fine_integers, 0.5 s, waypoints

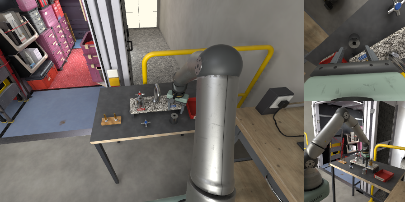R 564 -85 106, 0 0 -100, 53 85 0, 66. Base. Head -8 44. Camera 13 138 736, 71 -11 -70, -15 -99 0
56361,-8455,10645,8685,30136,-32,6604,0,0,0,-1468,7702

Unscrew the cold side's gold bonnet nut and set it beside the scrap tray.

62025,-8682,19248,23641,20661,67,5004,2,-4,0,-1590,7677
